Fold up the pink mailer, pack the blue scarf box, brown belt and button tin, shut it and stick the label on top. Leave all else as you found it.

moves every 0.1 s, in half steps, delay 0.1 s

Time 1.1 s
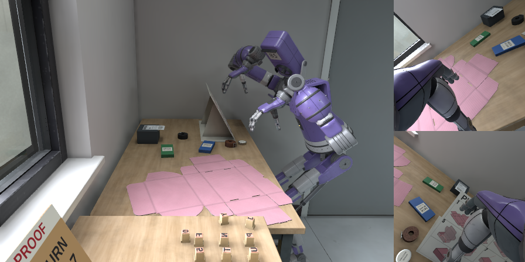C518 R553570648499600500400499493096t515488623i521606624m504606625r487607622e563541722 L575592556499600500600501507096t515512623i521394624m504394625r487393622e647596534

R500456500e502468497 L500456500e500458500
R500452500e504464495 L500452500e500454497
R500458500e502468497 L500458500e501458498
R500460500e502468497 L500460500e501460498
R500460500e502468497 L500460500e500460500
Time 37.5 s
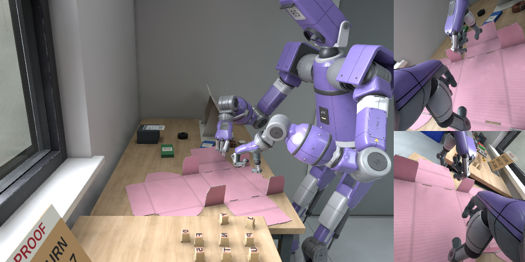C518 R533621535501600500475500403029t516516607i516577607m506544574r490540566e578599613 L546620500499600501580502440029t516484607i516423607m506456574r490460566e631594461

R505568485 L490576537496492497500
R502574492 L496580518
R503574496 L498574508
R500560498 L500560502
R500546500 L500546500
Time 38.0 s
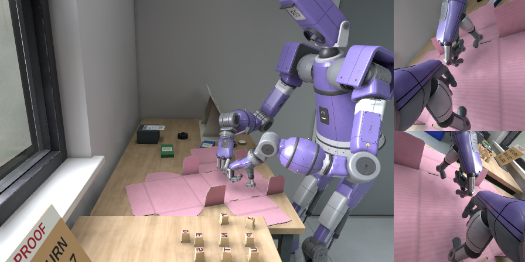C518 R534640532501600500475500403029t516516607i516577607m506544574r490540566e584603612 L544641505500600500582500443029t516484607i516423607m506456574r490460566e633599468

R497530504500492502500 L503532505500492500500
R490514510500480502500 L511514517500478500500
R487506512500478500500t499500500 L514508521500476500500
R490506510500486500500
Li500499501
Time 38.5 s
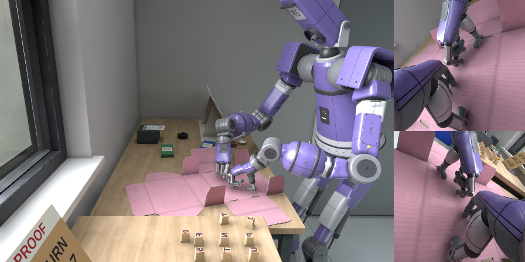C518 R532642534499600500487500401027t518518607i516577607m506544574r490540566e581601613 L546642508500600500589500454028t514483606i516423607m506456574r490460566e636602472

Rt497498500 Lt503501501
Rt497497500i500500501
R500498502t497497500 L507492495t504501501
R504484499500502498500t497497500 L514462482502502500500t504502500
R516476493500506498500t499498500 L522450460502506502500t501501500
R532480484500510500500t501500500 L537466436504512503500t499500500
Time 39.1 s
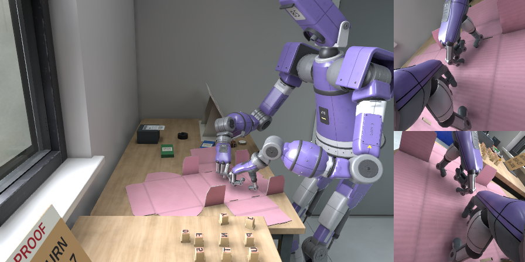C518 R533640534500600500486500401030t514516607i516578608m506544574r490540566e581601613 L547637505499600500588501453030t518484607i516422608m506456574r490460566e639600468

R546492477500514500500 L546484422504516503500
R550496473500516500500 L550490416503518505500
R537498481500512500500t501501500 L549492420503518505500e557458448
R518500491500506500500 L547490418505518505500
L548492416505516503500
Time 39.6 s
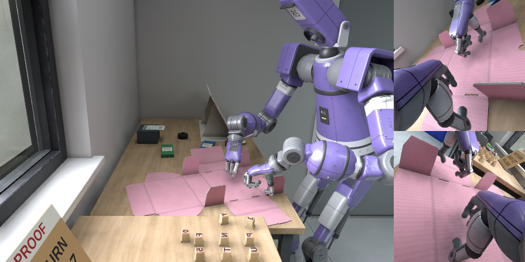C518 R543638528500600500475500403029t516516607i516577608m506544574r490540566e588605612 L560633485495600503580506440029t517484607i516422608m506456574r490460566e654589452

L550492416504516503500
L547500420503516505500
L540512422502512502500
L532526435502506500500
L520538451
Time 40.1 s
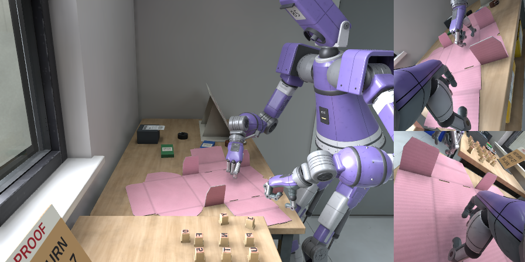C518 R544638528500600500475500403029t516517607i516577608m506544574r490540566e588605612 L572634463492599507571510431029t517484607i516422608m506456574r490460566e663579445

L509542473
L502540490
L497526505
L497510516
L500502522
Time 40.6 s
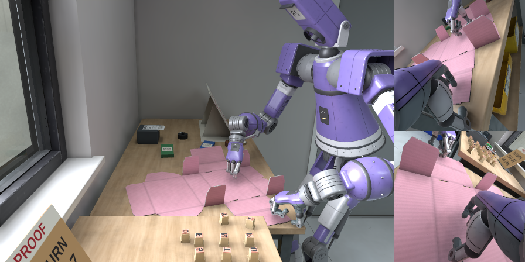C518 R543638528500600500475500403029t516517607i516577608m506544574r490540566e588605612 L573642459493599508571511430029t516484607i516422608m506456574r490460566e662582447

L503502525t499500500
L507502524
L509502524
L510500522
L510500522
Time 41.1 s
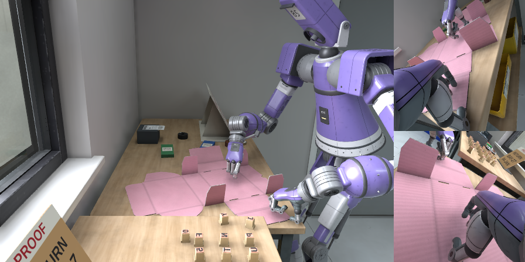C518 R544639528500600500475500403029t516517607i516577608m506544574r490540566e588605612 L575642465493599507571510430029t515484607i516422608m506456574r490460566e665582448

L508500522t501500499
L507502524
L506500520t502500499
hold
Lt501500500
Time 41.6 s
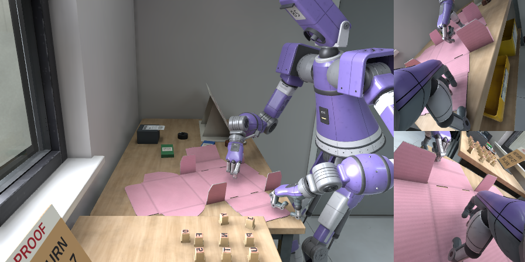C518 R544639528500600500475500403029t516517607i516577608m506544574r490540566e588605612 L577642470493599508571510430029t517483607i516422608m506456574r490460566e667582448

hold
Lt499500500
R491502504500498500500 L498498491
R471504511500494500500 L495492476
R458508514500490500500 L480490467498496502500
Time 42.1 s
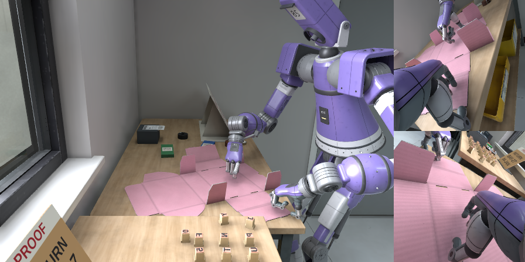C518 R541639529500600500477500403029t516517607i516577608m506544574r490540566e586604612 L576642468493599508571511430029t516483607i516422608m506456574r490460566e667582448

R458510514500490500500 L464492468498490502500
R469516510500492500500 L452498474498486502500
R482522507 L448500475497484504500
R495522503500498500500 L455504479497486504500
L470512488
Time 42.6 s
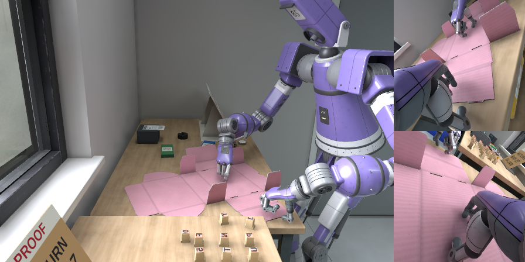C518 R534642531500600499483499401029t516517607i516577608m506544574r490540566e582602612 L564641460490599505579511439029t516483607i516422608m506456574r490460566e659585449

L482514500498496502500
L488508510
Rt500499500 L491502516498500500500
L490502520t500501500
L493498517
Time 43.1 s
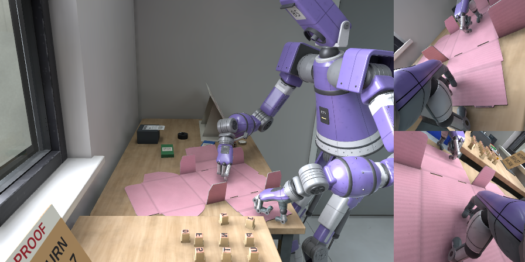C518 R534642531500600500483500401029t516517607i516577607m506544574r490540566e582602612 L561642463490599503579510440029t515484607i516422608m506456574r490460566e656587450

L496492511504500501500t501500500
L496484509509500504500
L496478509513500507500
Rt500499500 L496474511513500507500t503497499
Rt500499500 L493472513513500505500
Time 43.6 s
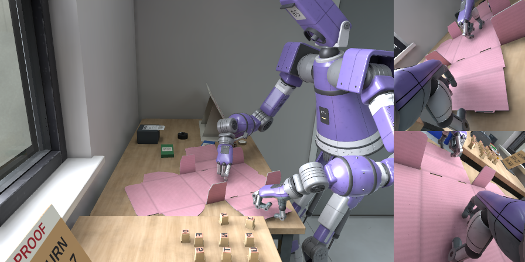C518 R534642532500600500483500402029t516516607i516576607m506544574r490540566e582602612 L561638464487599509579516440032t514486608i516422608m506456574r490460566e657586450

Ri499502500 L493468517515500505500t504496498
L490464520513500505500
L489462526513502505500t504496498
L487462532513504505500t504497498
L484466540513504505500t503497498
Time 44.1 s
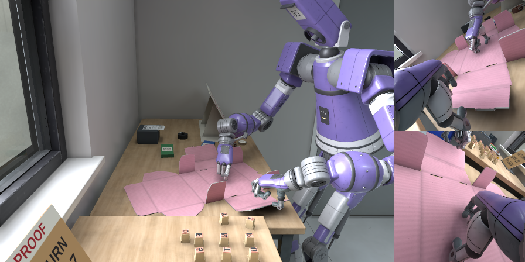C518 R534642532500600500483500401029t515516607i516578607m506544574r490540566e582602612 L559628469483596521577526441029t516483607i516422608m506456574r490460566e656586449

Rt502499500 L480472547513504505500
Ri500501501 L477482554508504502500
L474490558502504498500t501501500
L473502562495502497500t501503501
L472512566489502494500t500504501
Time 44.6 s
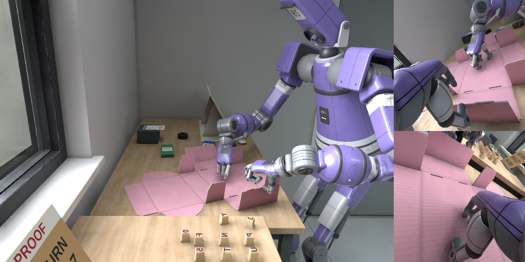C518 R534642532500600500483500401029t515516607i516578607m506544574r490540566e582602612 L552623482483596524575528440025t518480605i516422608m506456574r490460566e650588451

Rt502499500 L484512540485500493500t500505501
L501494496487500495500t499503501
Rt502499500 L515478466489500496500
Ri499500501 L518464463491500496500
R502490500t503499500 L511448474493500496500t499501500
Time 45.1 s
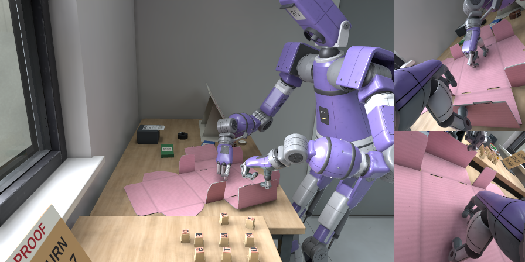C518 R534642532500600500483500401029t515516607i516578607m506544574r490540566e582602612 L553620481489599513576517437030t517485607i516422608m506456574r490460566e647585448

R501454504e494496501 L504438491495500497500t499500500
R493422515t500500501e484490507 L494436511493500496500t499499500
R485420532t498500500i500500499 L483444533493500496500
R478424547 L482460539495500497500
R475428554 L489482522
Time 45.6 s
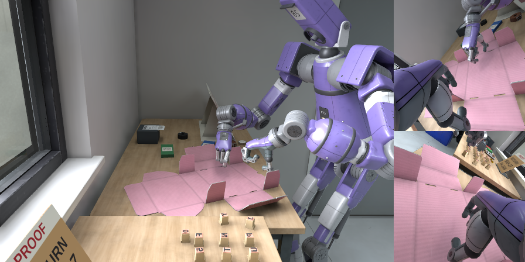C518 R531625538500600500483500402030t516516607i516578608m506544574r490540566e578598616 L551605485491599507576511436029t516484607i516422608m506456574r490460566e640582446

R472428556
R474430556
R479446545
R489474522
hold
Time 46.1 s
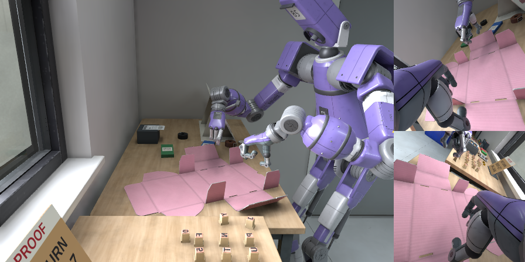C518 R526610550500600500483500401030t516516607i516578607m506544574r490540566e572592623 L551605486492599507576511436029t516484607i516422608m506456574r490460566e639582446

R500502500
hold
Lt500501501i500498501m500500501
Lt501510509i499486505m499496513r500500505
Lt502525512i501467505m498476533r498491529
Lt501539507i503457500m498436538r496453548
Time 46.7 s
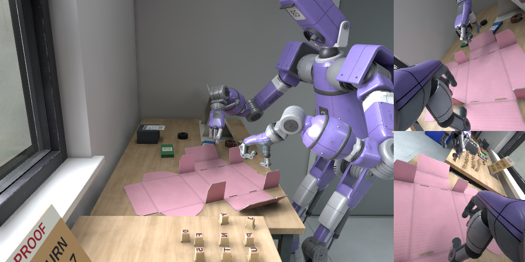C518 R526610550500600500483500401030t516516607i516578607m506544574r490540566e572592623 L551605486492599507576511436039t516489612i515414612m506455582r490460569e639582446

Lt499542492i506463494m499421521r494424538
Lt497530488m500440503r498420511
Lt498515490i503491496m500472494r502454494
Lm500489495r503483493
Lt500502496m500494497r501492495
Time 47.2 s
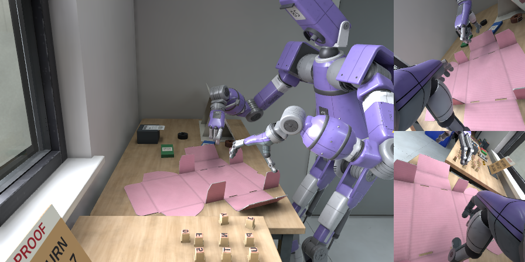C518 R526610550500600500483500401030t516516607i516578607m506544574r490540566e572592623 L551605486492599507576511436096t515535608i521371607m504375611r487376609e639582446

Rt500500501i500502501
Rt501491508i500511504m499504512r500500506 Lt500501499
Rt502475513i501533506m498524534r499509529
Rt500461507i503543501m497564539r497547548
Rt498457493i505539495m499579522r498575537
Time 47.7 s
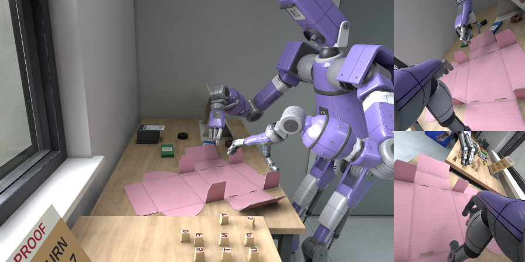C518 R526611550500600500483500401060t518501618i516599614m505554598r488542584e572592623 L551605486492599507576511436096t515536606i521370607m504370608r487370605e639582446

Rt496471488m500560502r499576512
Rt499485490i503509496
Rm500511495
Rt501498497r500511494
R507500506499494504500t500507505i500494505m500497504r500499504 L492502500500504498500t500495505i500507506m500505505r500506505
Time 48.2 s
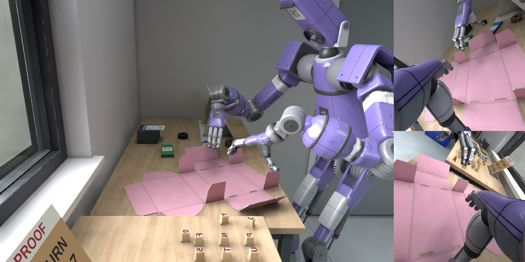C518 R526611550500600500483500401096t515464608i521630607m504627609r488624608e572592623 L551605486492599507576511436096t515537606i521370607m504370608r487370605e639582446

R520498514498486510500t500513510i500488510m500489510r500492508 L476504499499510496500t500489509i500513510m500511509r500511509
R527498520499480514500i500487510r500489509 L465504501499516494500t500488509i500514510m500512510r500512510
R530500522499476514500t500509506i500487509m500488508r500488508 L461506500499518494500t500490507i500513509m500512509r500512509
R530500522497476514500t500505503i500486509m500487508r500488507 L461506500499518496500t500493504i500512508m500512508r500513508
R528500524497478514500i500487507m500487506r500488506 L463506501499516496500i500511507m500512507r500513506
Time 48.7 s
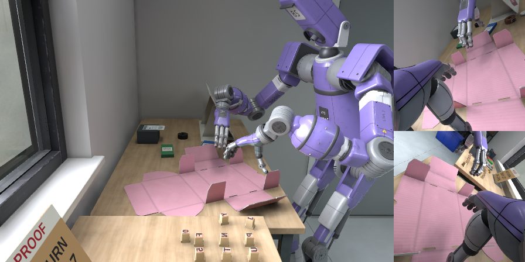C518 R531610554490599498499498400096t515477617i521615619m504615620r488615617e577592631 L544606486497600507568507427096t515524616i521385619m504384620r487384616e627581449

R530498524499478514500t500503502i500487505m500488504r500488504 L462506498499516494500t500496502i500513505m500513504r500513504
R530498522499476514500t500504502i500488502m500488501r500489501 L461506500499516494500t500496503i500514503m500512502r500511502
R528500522497476514500t500508504i500491501m500488500r500489500e529494530 L461506500499516496500t500493504m500511500r500511501
R530500522497478514500t500509504i500490500m500488500r500488500 L461506500499516496500t500492504i500510500m500513500r500512500
R530500524499478514500t500511504i500488500m500488500r500487500 L462506498499516496500t500490504i500510500m500512500r500511500
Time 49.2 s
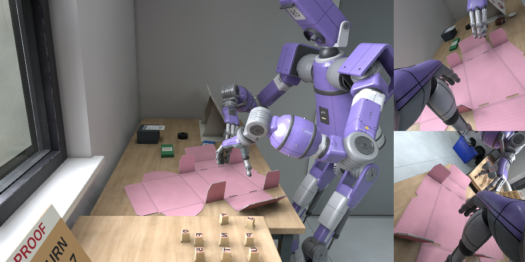C518 R539610560477597492520497402096t515485622i521596625m504596625r488597621e585590641 L533608486503600507557504418096t515516621i521404626m504402625r487403622e612578454

R530500524499478514500t500511502i500488500m500488500r500487500 L462508498499516496500t500488502i500510499m500512500r500511500
R530500524497476514500t500509501i500488500m500488500r500488500 L461506500499516496500t500490501i500511499m500512500r500512500
R528500524497476514500t500510500i500488500m500488500r500488500 L463506501499516494500t500490500i500511500m500512500r500512500
R523500519500482510500t500511500i500488500m500488500r500488500 L471504500499512496500t500489500i500513500m500512500r500512500
Rt500511500i500495500m500495500r500495500 L485502501498506500500t500487500i500510500m500507500r500505500
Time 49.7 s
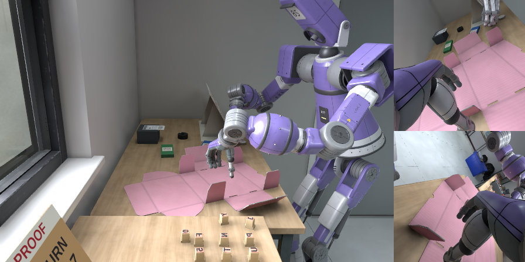C518 R546609566467593485541499409061t515500625i521577625m504577625r488577622e592585650 L524610485509599505544501410064t515500624i521421625m504422625r487421622e598571461

R502500500500498502500t500511500i500495500m500495500r500496500 L496500499t500487500i500505500m500505500r500506500
R500500498500500500500t500511500 Lt500488500i500503500m500503500
Rt500512500 Lt500488500
Rt500503500m499500500 Lt500497500i500502500
Rt500509499i500494499m500497500 Lt501487498i500508499m500505499
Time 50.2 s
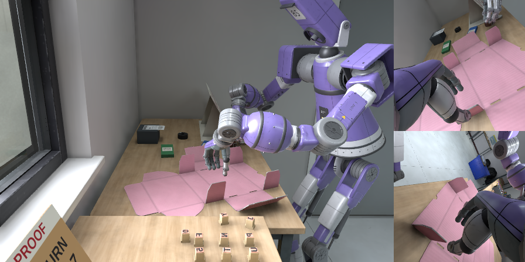C518 R547609566466593484542500409038t515517625i521570625m504571625r488571621e592585650 L523610485509599504542500409037t515482624i521430625m504429625r487429622e598571461

Rt500502500i501500500m499500500 Lt500497500i500499500m500501500
R500508502500500502500t500504500i500499500m500499500 L500508500t500493499i500502500m500501500
R502520502497500505500t500502500i500503500m500501500 L500518500t500501501i500496501m500498501
R502524502496500507500 L500522500
R502524500496500507500 L500522500
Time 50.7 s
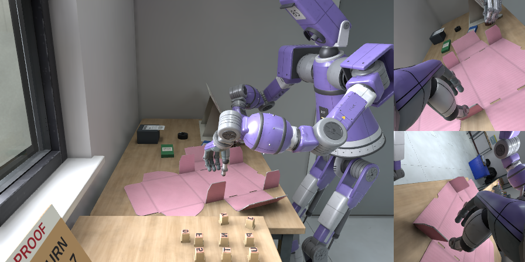C518 R547613567463591483542500409032t515522624i521570625m504570625r488571621e595586651 L523613485509599504542500409030t515476624i521431626m504430625r487429622e598572462

R502526500496500507500 L502524500t500501500i500499500
R502526500497500505500t500501500m500499500r500499500 L502526500t500498500i500503500m500502500r500502500
R500528500497500505500t500507500i500494500m500493500r500493500e525512497 L500528500t500492500i500509500m500508500r500508500
R500532500496500507500t500512500i500489500m500489500r500488500 L500528500i500507500m500506500r500507500
R502536500496500507500m500493500 L500530500t501488497i500507498m500504498r500507500
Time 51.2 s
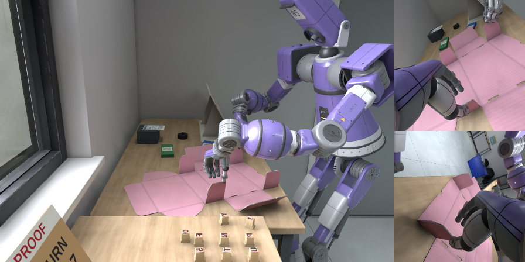C518 R547619567458589480542500409026t516526624i521567625m504567625r488568622e602588651 L523619485509599505542500409023t515473625i521435626m504434626r487433622e598574463

R502536502499500506500t500507498i500497499m500498499r500495500 L500530500t500498500i500504500m500503500r500503500
R502524500499500504500t500499500i500499500m500499500 L500522500t499498500i500503500m500505500r500505500
Rt500501500i500499500m500499500r500499500 Lm500503501
Rt501513496i499491498m500495499 Lt500499500m500501500
Rt500499500i500500501m500499500 Lt501489497i499508498m500503499r500506500
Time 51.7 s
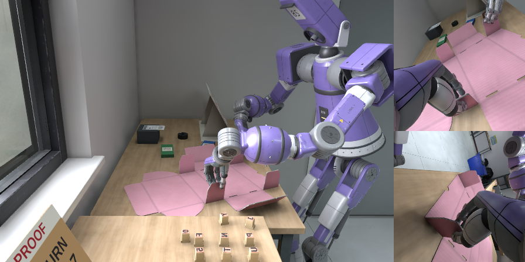C518 R547625567455587479542500409011t515534624i521560625m504561625r488560622e605589651 L523624485509599504542500409011t515467624i521441625m504440625r487441622e598575464

Rt499502501i500497501m500496501r500495500 L500500500t500500501i500501500m500501500r500502500
Rt499493502i501504501m500497501 Lt500498501i500504500m500505500r500506500
R500502500i500502500m500495500r500495500 Lt500505501i501498501r500505500
Rm500494500r500495500 Li500499500m500505500
R500500500t500505499i500497499m500499499r500497500 Li500498500m500505500
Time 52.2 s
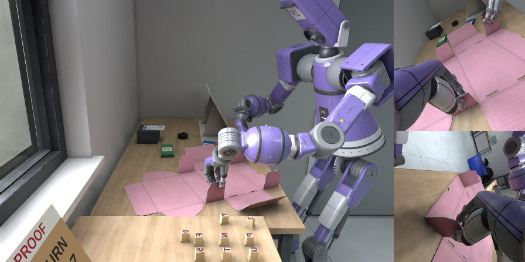C518 R547625567455587479542500409008t515533624i521560625m504554625r488553622e605589651 L523624485509599504542500409006t515466624i521444625m504445625r487448622e598575464

Rt502519494i499489496m500497497 Lt500497500i500501500m500501500
Rt500503500i500496500m500498500r500499500 Lt501483495i499509497m500503498
Rt500497501i500499501m500501501 Lt500497500i500503500m500502500
Rt500505499i500501500m500499500r500498499 Lt500502500i500503500m499500500
Rt502521491i500492496m501496497r500498499 Lt501493498i500501499m500502499r501504498
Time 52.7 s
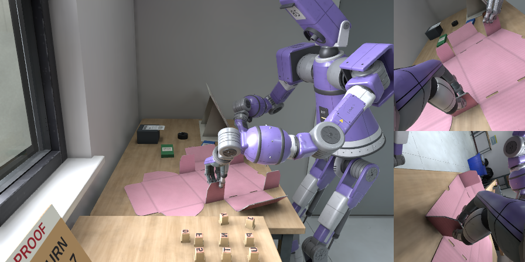C518 R547625567455587479542500409003t515536624i521555625m504553625r488552622e605589651 L523624485509599504542500409001t515463624i521447625m504447625r487447623e598575464

Rt504532484i499486492m501492495r500498499 L500502500t502478492i499509496m500505497r501505498
Ri499486493r501496498 Lt504467484i499515492m501508495r501506497
Ri499485493m500490495r501494497 Lt504468484m501509495
R500502500 L500502500i499515492m501510495r501507497
Ri500486494 Li498515493
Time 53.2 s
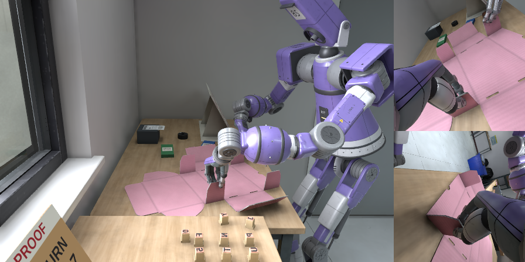C518 R547625567455587479543500410000t515541623i520553623m503553624r488551621e605589651 L523624485509599504542500409000t516461623i522449624m505448624r487448622e598575464

L500502500
R500502498 L500504500
hold
R498502500
hold
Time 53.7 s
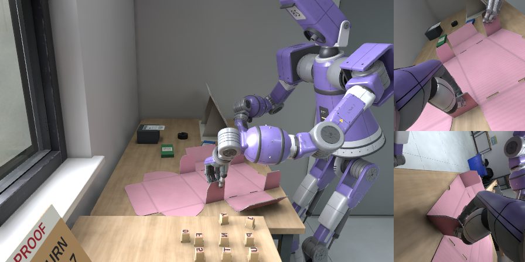C518 R547625567455587479543500410000t515541623i520553623m503553624r487551621e605589651 L523624486509600504542500409000t515461623i517449624m504448625r487448622e598575464

hold
R502502490 L504504491
R506504483 L508506481
R504504480500498500500 L511506478500496498500
R498504481500496498500 L513504478500494500500
R487504483505498487500 L513506488494496507500
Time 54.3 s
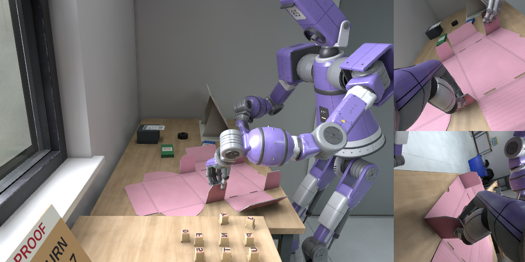C518 R548625563455587478544501410000t515540623i520552623m503553625r487553622e603590649 L525625482509600505543501410000t515461624i517449623m504448625r487448622e600576462

R480504486511500474500 L513506498491498514500
R474502487515502466500 L515506505490498520500
R472502486517502465500 L519506508489498522500
R472504486517502465500 L521506508487500522500
R472506488517502467500i500489495m502491495r502491496 L520506510487500522500
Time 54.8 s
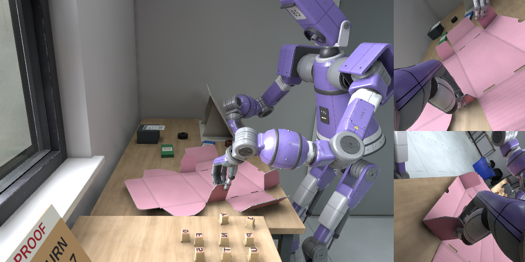C518 R544624561480598490545500411000t514540623i520552623m503553625r487554622e586591639 L528624482490599495544500410000t514462624i517450623m504448625r487449622e613582457

R472508488515502466500 L520508510487500524500
R472510488515502466500 L520510510487500524500
R472510486517502467500 L522510511487498524500
R474512487517502469500 L522512511489498524500
R474514487514502472500 L524514513487500526500
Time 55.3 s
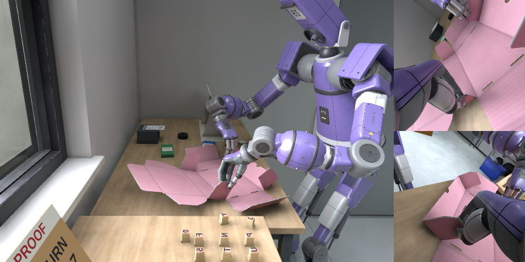C518 R538624558512599506545500411000t515540623i519552623m505553624r488554622e571590625 L532624484464592483544500410000t514462624i517450623m504448625r487449622e627586454

R474514489513502474500 L524516513486500528500
R474518489512502480500 L526518513486500530500
R474520487509502486500 L526520513484500529500
R475524485502502498500 L524522511484500529500
R472528486496502509500t503527487m500490495r501490495 L526526513486500528500i502515493
